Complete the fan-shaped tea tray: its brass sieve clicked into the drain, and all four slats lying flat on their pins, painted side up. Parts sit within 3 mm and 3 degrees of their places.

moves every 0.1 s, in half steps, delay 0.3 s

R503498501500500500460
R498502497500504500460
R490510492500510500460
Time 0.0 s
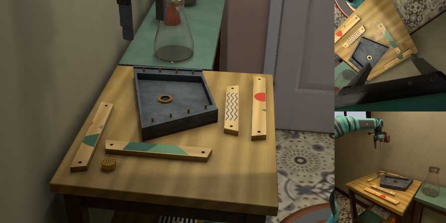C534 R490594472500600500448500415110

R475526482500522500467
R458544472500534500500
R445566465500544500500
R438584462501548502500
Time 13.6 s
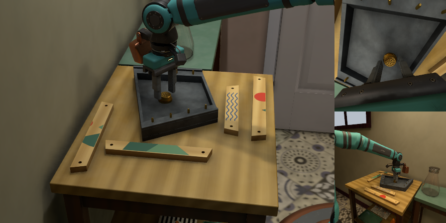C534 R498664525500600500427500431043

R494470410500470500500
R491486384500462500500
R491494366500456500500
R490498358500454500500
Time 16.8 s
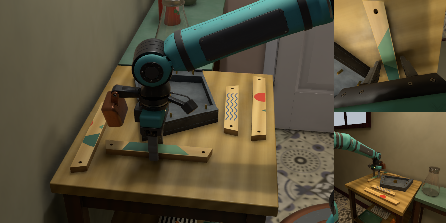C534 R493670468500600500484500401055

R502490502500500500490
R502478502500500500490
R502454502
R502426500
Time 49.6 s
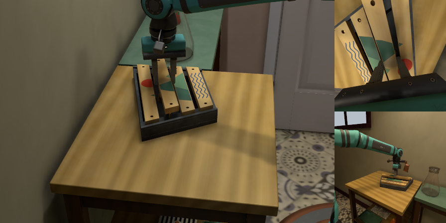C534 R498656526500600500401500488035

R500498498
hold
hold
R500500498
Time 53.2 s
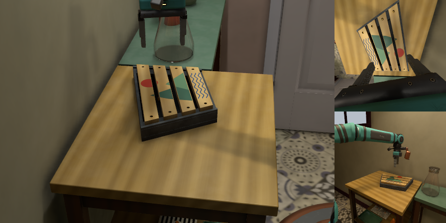C534 R498627525500600500401500489090

hold
hold
hold
hold
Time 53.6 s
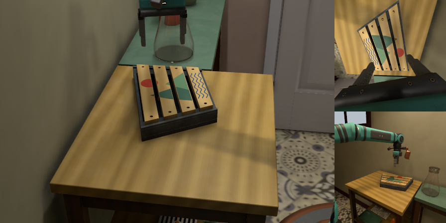C534 R498627525500600500401500489090

hold
hold
hold
hold
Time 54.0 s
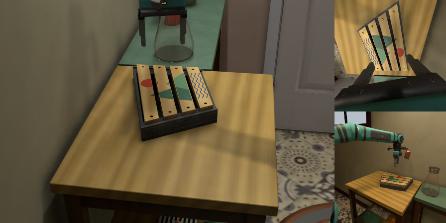C534 R498627525500600500401500489090

hold
hold
hold
hold
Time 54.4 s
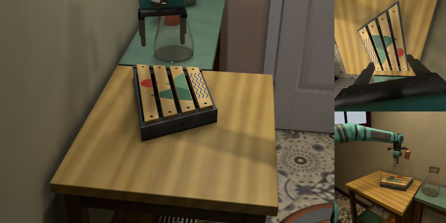C534 R498627525500600500401500489090

hold
hold
hold
hold
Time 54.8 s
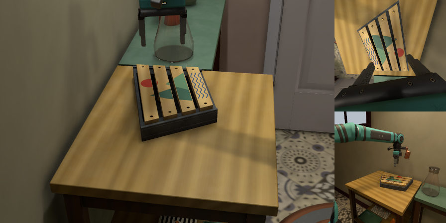C534 R498627525500600500401500489090

done
